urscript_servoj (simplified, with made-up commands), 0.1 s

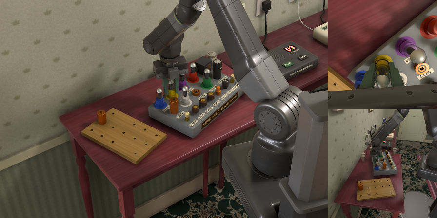R joints -30 47 92 0 41 30, 511 184 874, 0 0 -100, -1 -100 0, 26. Torso joints 494. Camera -954 607 2025, 75 -20 -63, -28 -96 -3
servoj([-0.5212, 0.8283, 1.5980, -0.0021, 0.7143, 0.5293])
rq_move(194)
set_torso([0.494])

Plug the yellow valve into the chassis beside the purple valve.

servoj([-0.5215, 0.8401, 1.5981, -0.0019, 0.7022, 0.5299])
rq_move(213)
